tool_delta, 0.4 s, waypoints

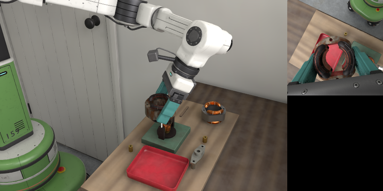R 33 473 661, -46 89 -6, -13 0 99, 76. Camera 677, -1 54 84, 100 3 0

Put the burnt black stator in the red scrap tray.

R467454599474499553490
